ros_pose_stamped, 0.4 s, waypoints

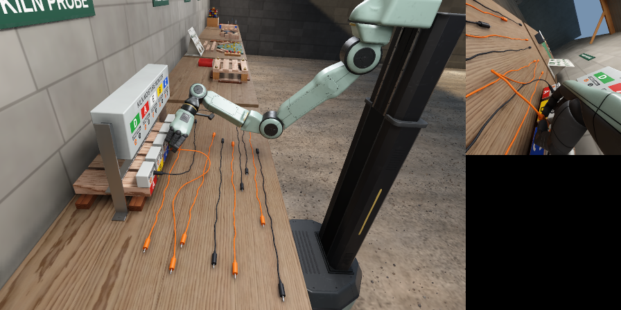R 744 57 74, 43 18 -89, -1 98 19, 1, tips 23 41 129, 24 69 131, 8 54 76, -13 52 67. Base. Camera 535 939 622, -3 -85 -53, -100 0 6
pose: {position: {x: 0.7437, y: 0.0567, z: 0.0739}, orientation: {x: 0.017, y: 0.971, z: 0.095, w: 0.219}}
gripper: {position: 0.0010}
thumb: {thumb_x: 0.0226, thumb_y: 0.0410, thumb_z: 0.1293}
index: {index_x: 0.0245, index_y: 0.0687, index_z: 0.1308}
middle: {middle_x: 0.0082, middle_y: 0.0537, middle_z: 0.0757}
ring: {ring_x: -0.0133, ring_y: 0.0519, ring_z: 0.0670}
base: {forward: 0.0000, left: 0.0000, turn_left: 0.000}

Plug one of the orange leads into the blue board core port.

pose: {position: {x: 0.7530, y: 0.0563, z: 0.0759}, orientation: {x: 0.008, y: 0.965, z: 0.090, w: 0.245}}
gripper: {position: 0.0003}
thumb: {thumb_x: 0.0236, thumb_y: 0.0490, thumb_z: 0.1253}
index: {index_x: 0.0255, index_y: 0.0617, index_z: 0.1268}
middle: {middle_x: 0.0082, middle_y: 0.0535, middle_z: 0.0755}
ring: {ring_x: -0.0133, ring_y: 0.0520, ring_z: 0.0669}
